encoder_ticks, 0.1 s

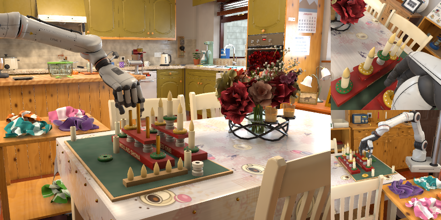R joints -40 25 78 -60 76 76, 661 353 915, 12 15 -98, 76 -64 -1, 42, tips 21 23 176, 21 111 178, 9 62 105, -14 57 94, -30 55 85. Torso joints 333. Camera 695 -863 1136, 8 98 -18, 100 -9 -1
1593,2335,2938,1370,2915,2910,42,21,23,176,21,111,178,9,62,105,-14,57,94,-30,55,85,333

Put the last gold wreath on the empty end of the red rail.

1552,2398,2856,1359,2946,2909,42,21,23,176,21,111,178,9,62,105,-14,57,93,-30,55,85,333
